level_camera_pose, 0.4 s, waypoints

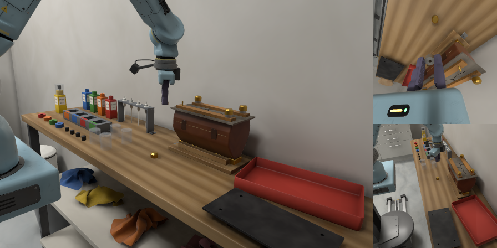R -58 155 784, 0 100 1, -14 -1 99, 20. Base. Camera 350, 1 28 96, 100 -5 0
R485539446500600501486499599020 B500500500

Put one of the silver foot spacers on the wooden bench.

R485563444500600500538500592000
